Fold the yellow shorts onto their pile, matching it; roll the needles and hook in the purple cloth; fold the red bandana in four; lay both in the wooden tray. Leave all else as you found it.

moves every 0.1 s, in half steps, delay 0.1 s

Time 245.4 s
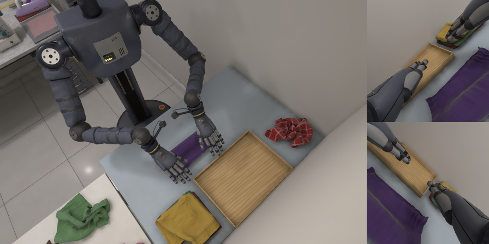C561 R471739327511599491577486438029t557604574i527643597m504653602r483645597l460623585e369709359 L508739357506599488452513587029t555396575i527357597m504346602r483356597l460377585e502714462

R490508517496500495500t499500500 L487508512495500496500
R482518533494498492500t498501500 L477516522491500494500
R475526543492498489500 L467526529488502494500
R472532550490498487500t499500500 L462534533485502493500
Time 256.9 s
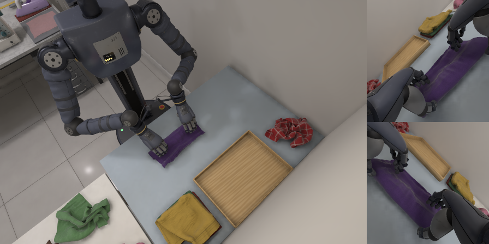C561 R452748356502600500581498441063t515508624i521586625m504587625r488588622l472590609e353721372 L483748382499600498456501590054t515484625i521417626m504413625r488412622l472410609e492723481

R502504499
hold
hold
R500506500 L498504501
R500510500 L500510500
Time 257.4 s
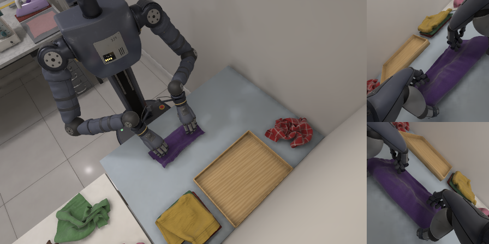C561 R452749355502600501581499441066t515507624i521587625m504587625r488588622l472590609e353721372 L484749382499600498456501590066t515494625i521413625m504413625r488412622l472410609e492723481

R500514500 L500514500
R500516500 L500516500
R500518500 L498518501
R500518500 L498518501
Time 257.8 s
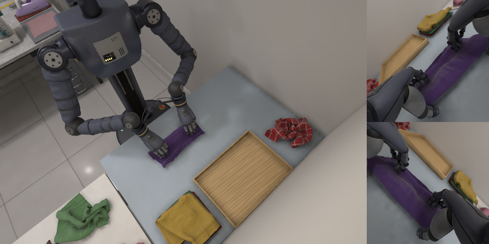C561 R452752355502600501581499441066t515507624i521587625m504587625r488588622l472590609e353722373 L484752382499600498456501590066t515494625i521413625m504413625r488412622l472410609e491723481

R500514500 L500516500
R500512500 L500512500
L500506500
hold
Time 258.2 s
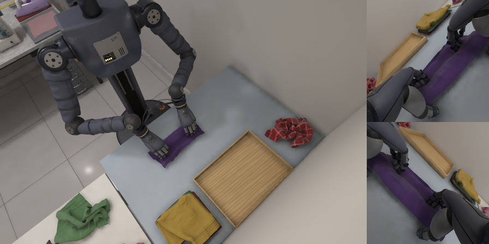C561 R452755355502600500581499441066t515507624i521587625m504587625r488588622l472590609e352722374 L484755382499600498456501590065t515494625i521413625m504413625r488412622l472410609e490724482

hold
Rt500504500i500495500m500496500r500496500l500497500 Lt500497500i500504500m500504501r500504500l500503500
Rt500512500i500487500m500488500r500488500l500489500 Lt500489500i500512500m500512500r500512500l500511500
Rr500488500l500489500 Li500512500r500512500l500511500
Rt500512500i500488500m500488500r500488500l500489500 Lt500489500i500512500m500512500r500512500l500511500
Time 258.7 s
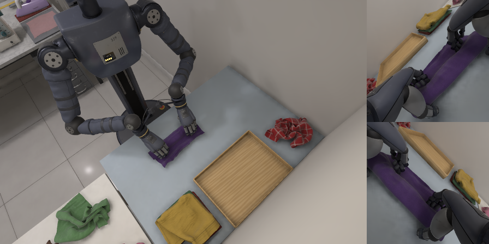C561 R452755355502600500581499441059t515509624i521582625m504583625r488584622l472585610e352722374 L484755382499600498456501590059t515491625i521417625m504416625r488416622l473415610e490724482

Rt500511500i500488500m500489500r500488500l500488500 Lt500490500i499512500m500512500r500512500l500511500
Rt500510500i500489500m500489500r500489500l500489500 Lt500490500i499511500m500511500r500511500l500511500
Rt501511500i500494500m500496500r500495500l500495500 Lt500489500i499507500m500505500r500505500l500504500
Rt501502499i500496499r500495500l500496500 Lt500498499i500504499r500504500l500504500
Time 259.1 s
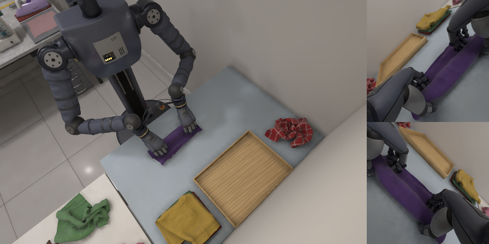C561 R453755356502600501581499441038t514517625i521571626m504568625r488568622l472569609e353722374 L483754382499600498456501590039t515484625i521428626m504430626r488432622l472430609e490724482

Rt501506499i500494499m500498500r500494500l500494500 Lt500493498i500507498m500503499r500506500l500506500
Rt501510498i500491498m500495499 Lt501488497i500510498m500505499r500507500l500507500
Rt501512498i500491498 Lt501486498i500510498m500505499
Ri499493498r500498500l500498500
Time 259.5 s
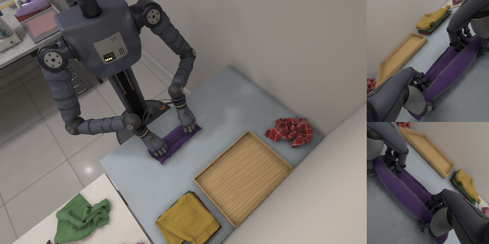C561 R453755355502600501581499441028t515523624i521567625m504565625r488561622l472563609e353722374 L483755382499600498456501590029t516478624i521433625m504434625r488438622l472437609e490724482

Rt500506499i499494499m500498500r500498500l500498500 Lm500502500l500501500
Rm500498500r500498500 Lt500496499i499505499m500502500r500502500l500502500
Rt500504499m500498500r500498500l500498500 Li499506499m500502500
Rt500504499i500495499m500498500r500498500l500498500 Lt500496499m500502500r500502500l500502500
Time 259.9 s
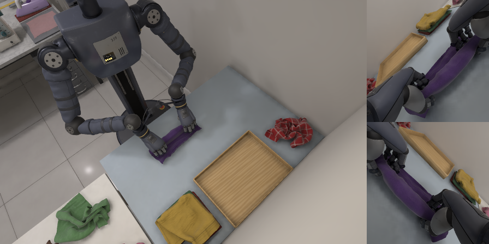C561 R453755355502600501581499441016t516530623i521562625m504561624r488559622l472561609e353722374 L483755382499600498456501590016t516469623i521438625m504438624r488441622l472439609e490724482

Ri500495499m500498500r500498500l501498500 Lm500502500r500502500l500502500
Rt499502500r500498500 Lt499498500i500505499
Rt499501500i500496499l500498500 Lt499499500r500502500
Rt499500501i500497500r500498500 Lt499500500i500504499l500501500
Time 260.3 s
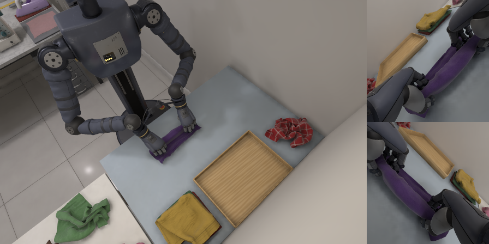C561 R453755355502600501581499441014t516531623i521560625m504560624r488556622l473558609e353722374 L483755382499600498456501590015t516469623i521439625m504440624r488443622l472442609e490724482

Rt499500500 Lt499500500r500502500
Rt499499500l500499500 Lt499501501i500503500m500500501
Rm500499501r500498500l500498500 Ll501501500
hold
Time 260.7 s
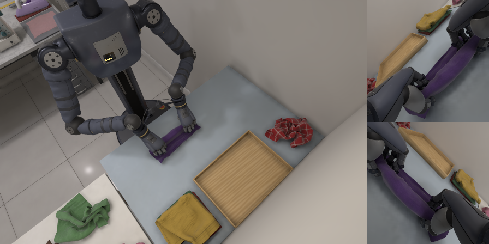C561 R453755355502600501581499441015t516530624i521560625m504559624r488555622l472557609e352722374 L483755382499600498456501590016t516471624i521439625m504440624r488445622l472442609e490724482

Rt500500501 Lm500501501r500502500l500502500
Li500503500
Rt500503500i500497500m500499500 Lt500496499i499504499m500502500
R497502500t500508498i499494499m500497499r500499500 L501502502t500491498i499507498m500503499r500502499l500501500
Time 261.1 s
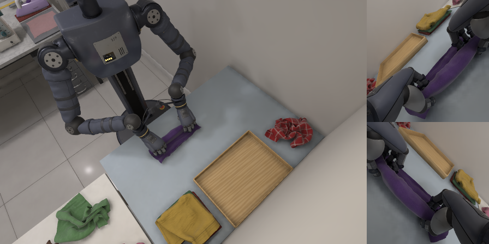C561 R453755355502600500581499441015t516529624i521559625m504558625r488553622l472555609e353722374 L483755382499600498456501590016t516472624i521440626m504441625r488446622l472444609e490724482

R497500500t500510497i499493498l501499500 L501500502t500489497i499508498m500503499l500501500
R499494498500498500500t500510498i499492498m500497499r500498500 L501494502
R499488498t500509498 L501488502499500498500
R499484498499500498500l500499500 L501484502t500490497m500502499r500502500l501501500
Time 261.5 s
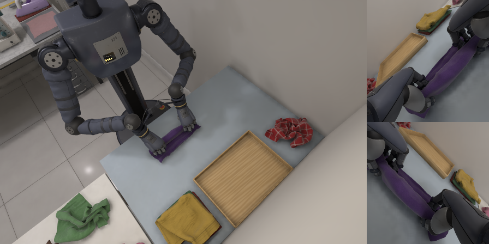C561 R452754356502600501581499441012t516531624i521559626m504556625r488552622l473554609e352722374 L483754382499600498456501590013t516470624i521441626m504443625r487447622l472445609e490724482

R499482498t500509497i500491497m500497499l500498500 L501484502
R499482498t500509498r500499500 L503484500
R500482500499500498500 L503484500499500498500t500490498
R500484500t499508498 L501484502
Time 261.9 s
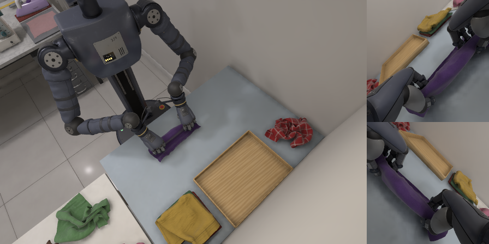C561 R452751355503600500581498441011t516531624i521559626m504556625r488551622l473552609e352722373 L483751382499600497456502590013t516470624i521441626m504444625r487447622l473446609e491724482

R499486498499500498500i499492498m500498500 L501486502497500500500m500502500
R499490498t499507498r500499499 L500490500t500489497i500509497r500502499l500501500
R499494498t499506499i499493498 L500494500r500503499
Rt499504499i500494498l500499500 Lt500490497m500502499
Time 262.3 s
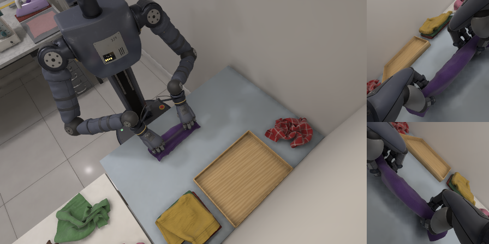C561 R452748355504600500581497441011t516531624i521559626m504555625r488551622l473552609e352721373 L483748382500600496456503590012t516470624i521441626m504444625r487447622l473447609e491723482

R500498500r500499500 Lt499491498i499508498l500501500
hold
Rt499504500i500495499m500499500 Lt499491498
Rt499503500 Lt499491498i500507498
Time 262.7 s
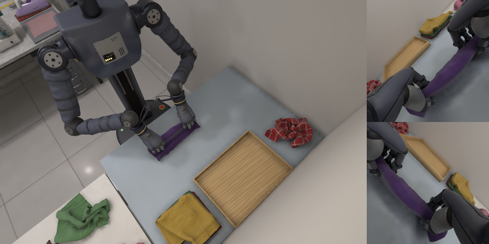C561 R452748355504600500581497441012t516530624i521558626m504555625r487550622l473551609e353721372 L483748382500600496456503590012t516471625i521442626m504445625r487448622l473448609e491723482

R500498500r500499500 L503496500t499492498m500501500
R500490497t499504499m500498500r500498500l500499500 L503490498t499493498i500506498
R504480495499500498500i499494499 L505480496t499494499
R507468490 L507468492499500498500t499495499i499505498
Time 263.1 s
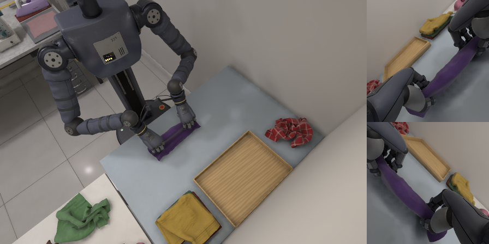C561 R452747355504600500581497441012t517529625i522558627m504554626r487549622l472551609e353721372 L484747382500600496456503590013t516471625i521442626m504445625r487448622l473448609e491723481

R510460487499500498500l500499500 L510458487
R513456483498500497500t498506499m500498499r500498500l500499500 L515456484496500498500t499495499r501502500
R513456480498500497500 L516458481i500504499
R516460478498500497500 L517460480496500498500
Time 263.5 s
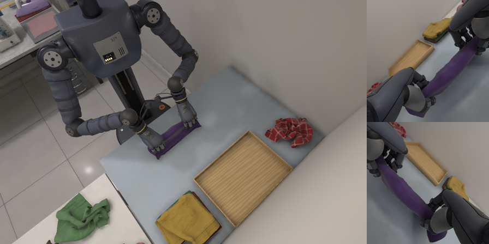C561 R455739353506600498581494441012t517529625i521557627m504554626r487548622l472550609e356719370 L486739379501600494456505590013t516472625i521442626m504445625r487448622l473448609e493722477

R517466480498500497500i500494498 L517466480496500498500r500502499
R513476483 L515476484
R507488490499500498500 L508486491497500500500t499495499l500501500
R504494495
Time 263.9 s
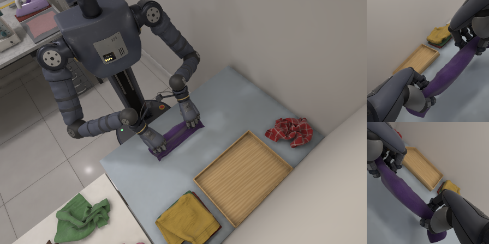C561 R458732349508600497581492441011t516529625i522557627m504554626r487547622l472549609e360717367 L489732375502600492456508589013t516472625i521442626m504445625r487449622l473448609e496720472

hold
L500500500
hold
hold
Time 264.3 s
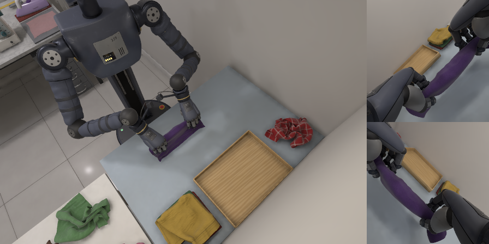C561 R459731348508600497580491441011t516529625i522557627m504553626r487547622l472549609e361717366 L490731375502600491456509589013t516472625i521442626m504445625r487449622l472449609e496720472

Lt499495499 B502500502
B512500510
B527501522
L506504498 B542501533
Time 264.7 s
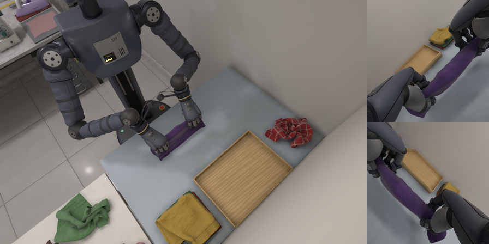C561 R462731347509600496582491443011t516529625i522557627m504553626r487547622l472549609e363717364 L493731375503600491454510588013t516472625i521442626m504445625r487449622l472449609e497720471

B552502539
R506504495 B556502544
L503500500 B555502544
B550502539
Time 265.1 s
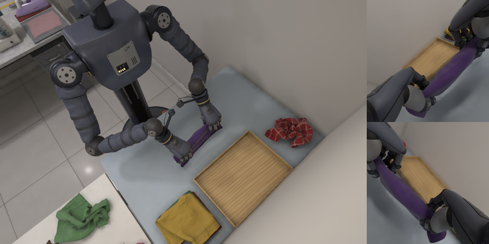C561 R490732338509600498588491453011t516529625i522557627m504553626r487547622l472549609e387717345 L517732369503600492443509582013t516472625i521442626m504445625r487449622l472449609e507720467

B540501532
B525501521
R494498502 B510500508
L492494503
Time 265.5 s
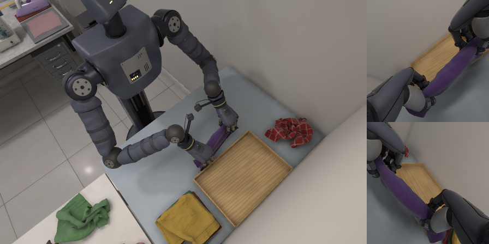C561 R509732334508600499592492461011t516529625i522557627m504553626r487547622l472549609e408717330 L534732367503600492437508577013t516472625i521442626m504445625r487449622l472449609e516720464

hold
R497498500
hold
hold
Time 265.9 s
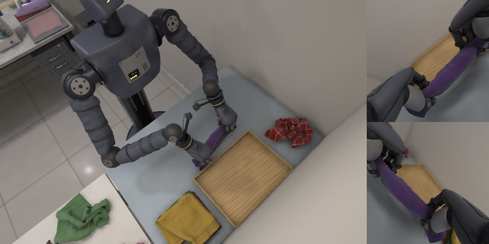C561 R508731335509600499592491461011t516529625i522557627m504553626r487547622l472549609e408717330 L532731367504600492437509577013t516472625i521442626m504445625r487449622l472449609e516720463

hold
hold
L498498501
hold
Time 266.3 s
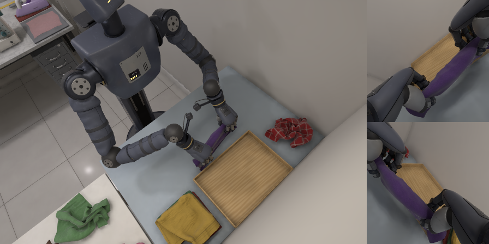C561 R508731335509600499592491461011t516529625i522557627m504553626r487547622l472549609e408717330 L532731368504600492437509577013t516472625i521442626m504445625r487449622l472449609e516720463

hold
L500500500
hold
hold
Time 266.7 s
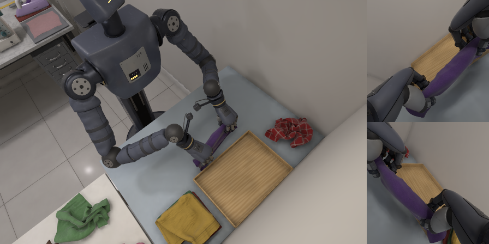C561 R508732335509600499592491461011t516529625i522557627m504553626r487547622l472549609e408717330 L532732368504600492437509577013t516472625i521442626m504445625r487449622l472449609e516720463

R502500499 L503500498
R503500498500502500500 L508500494500502500500
R504500495500504500500 L512500489500504500500
R507500492499506498500 L515498484499506498500
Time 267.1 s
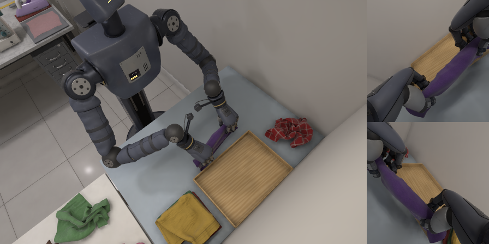C561 R508732334509600499591491460011t516529625i522557627m504553626r487547622l472549609e409717330 L533732367504600492438509578013t516472625i521442626m504445625r487449622l472449609e517720463

R510500490499508498500 L523500478499508498500
R513502488499510498500 L528500474497510500500
R517502483499512498500 L532502469497512500500
R519502481499512498500 L535502467499514498500
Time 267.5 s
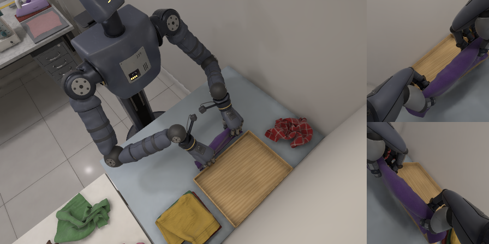C561 R511732332510599497588490454011t516529625i522557627m504553625r487547622l472549609e410717331 L539732362504599491443510581013t516472625i521443626m504445625r487449622l472449609e519718461

R519504479499514498500 L534504465499514498500
R521506477499514498500 L534504465497514500500
R522506476499514498500 L535506467497514500500
R524508475498512497500 L535508469498512497500
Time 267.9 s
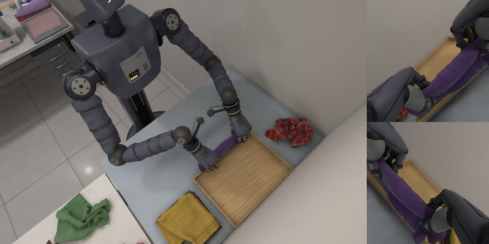C561 R515733327510599496583489445011t516529625i522557627m504553625r487547622l472549609e414717333 L546733354503599489452511587013t516472625i521443626m504445625r487449622l472449609e523716456

R524514472 L533514471496506498500
R526520471496502498500 L530518470495502496500
R527526470496500495500 L529526471495500496500
R527530470496500495500 L529530471495500496500
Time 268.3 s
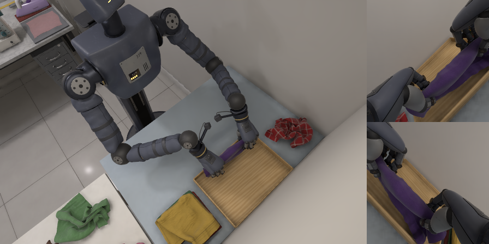C561 R521736321512599493580486442011t516529625i522557627m504553625r487547622l472549609e418716334 L553736347505599487456514589013t516472625i521443626m504445625r487449622l472449609e525714451

R528530467495500494500 L529532471495500496500
R528528467495500494500 L529528471493498498500
R528526467494500492500 L527526470492498496500
R527522465493500490500 L529522469489500496500
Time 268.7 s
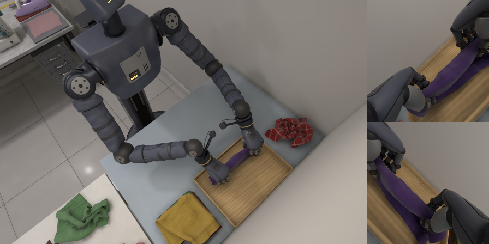C561 R528743314516598491579481442011t516529625i522557627m504553626r487547622l472549609e421715334 L559743341506598483456518588013t516472625i521443626m504445625r487449622l472449609e524714447

R525522464493500490500 L528520467488500494500
R527520463493500490500 L529518466488500494500
R527516463492500489500t499506499 L529516466488500494500
R528514464490500487500 L532514466487498492500
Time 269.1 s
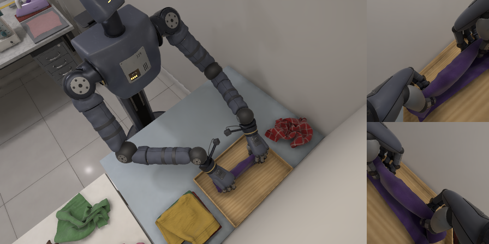C561 R534747306523596486578473443011t516529625i522557627m504553626r487547622l472549609e423714335 L566747333510596475457527586013t516472625i521443626m504445625r487449622l472449609e523713442

R528514464490500487500 L529514466487498492500
R529512461490500487500 L529510466485500493500
R529510461489500486500m500498500 L531508465485500493500
R528508464489500486500 L529508466485500493500
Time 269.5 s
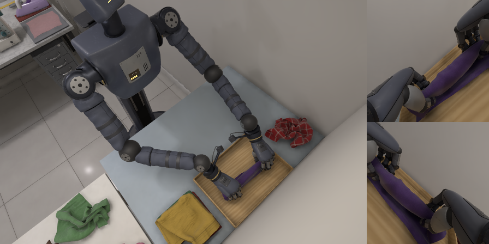C561 R541750298532593479575462445011t516529626i522557627m504553626r487547622l472549609e427713336 L572750325515593465459538583013t516472625i521443626m504445625r487449622l472449609e523711435

R523506468492500489500 L525506469487500492500
R521504472493500490500t499507498 L523504473488498494500
R518504477494500492500 L517504480492498496500
R513504483495500494500t499507499 L514504485493500498500
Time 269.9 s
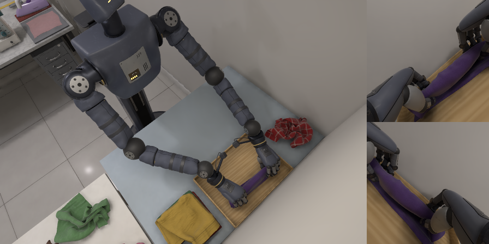C561 R547751292539588474571453448011t516529625i522557627m504553626r487547622l472549609e433711337 L578751318520588457460547579013t516472625i521443626m504445625r487449622l472449609e523707428

R509504488496500495500 L510504490496500498500
R505506494 L508504494
Ri499494499m500497499
hold
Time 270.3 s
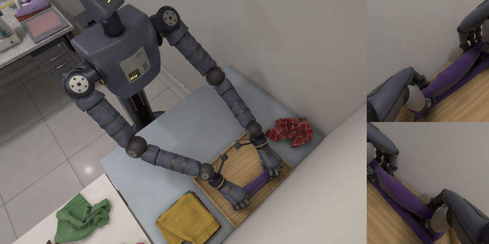C561 R548751290542587472570450449010t516530626i522557627m504554626r487547622l472549609e435709338 L580751316521587455461549578013t516472625i521443626m504445625r487449622l472449609e524704425

Ri499493498
Rt499507499m501496499 L500504500498500501500
Ri500493498
L502504499500500500500
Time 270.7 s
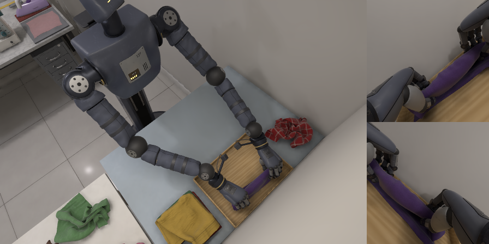C561 R549751290542587472570450449010t516530626i521556627m504553627r487547622l472549609e435709338 L580751316521587455461550577013t516472625i521443626m504445625r487449622l472449609e525704425

Rt499508498
Ri499492498m500496498
R499506498t499507498i499493498m500497498r500501499l500501500 Lt499496499i500503499m500499500r500501499l500499500
R499504498t499500499i500503500m500506500r499510501l498509502 L500502500t499501499i500495500m500492501r500492501l498491501
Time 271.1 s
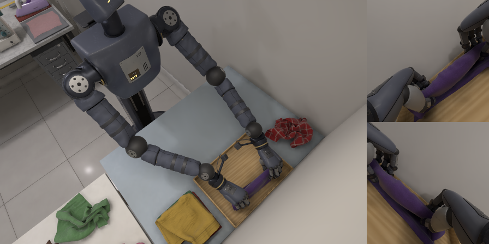C561 R549751290542587472570450449010t516530626i522555627m504553627r487547622l472549609e435709338 L580751316521587455461550577013t516472625i521443626m504445625r487448622l472449609e525704425

R499502498t499491499i500516500m500519500r499522501l498522502 L498500501t499509500i500484500m500483501r500480501l498482502
R497496500500500503500t499485499i500523499m500521500r499526500l500529500e494496489 L498496501501500502500t499514499i500481499m500481500r500478500l500474500
R496490501t499484499i499521498m500515499r501518499 L497490502503500500500t499515500i500484499m500486500r501484499
R494488505502500503500t499485499m500511499r502509499l502511498 L495488506504500502500t500514500m500490500r501491498l501490499
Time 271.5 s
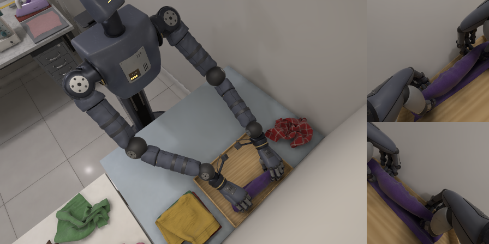C561 R548750290541587472570451449035t515522625i521572627m504571627r486570623l471574611e435709337 L580750316520587455461549578036t515479624i521427626m504428625r487429623l471427611e524705426

R493486510504500505500t500490499i500504499r501507499l501505499 L493484508504500502500t500509500i500496500r500493499l501494499
R491480512504500505500 L493480510505500504500
R491478514505500506500t500501500 L488478511507500502500t500498500
R491478514505500506500t500504501 L487478512507500502500t500496500
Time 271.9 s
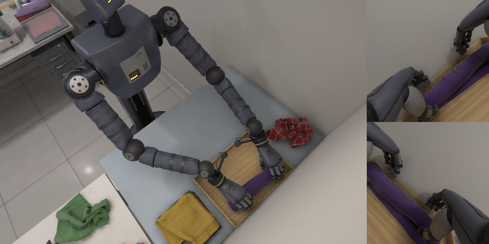C561 R546747292538589474572454447054t515510624i521579626m504579626r487579621l472582610e433709335 L578747319518589459460545580054t515490624i521421625m504421626r487420622l472419609e524706428

R490478513505500506500 L487478512505500504500
R488480514504500505500 L490478513505500504500
R489480516504498505500 L491480514507502502500
R489480516 L488480514
